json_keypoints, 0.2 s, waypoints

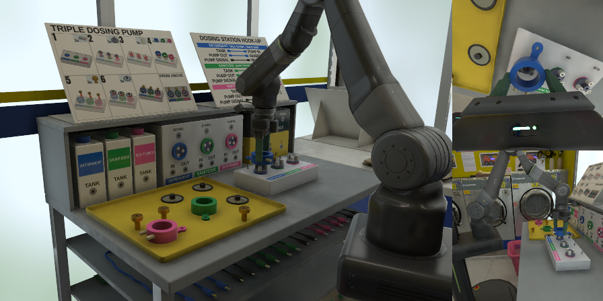R 481 -311 112, 0 0 -100, 7 -100 0, 71. Base. Camera 93 826 418, 40 -88 -24, -91 -42 1
{"arm": {"points": [480.7, -311.0, 232.3, 477.3, -265.8, 112.3, 484.0, -356.5, 112.4]}, "base": [0.0, 0.0, 0.000]}

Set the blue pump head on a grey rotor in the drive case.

{"arm": {"points": [483.0, -310.2, 226.3, 480.2, -271.2, 106.3, 486.0, -349.5, 106.4]}, "base": [-0.1, -0.1, 0.000]}
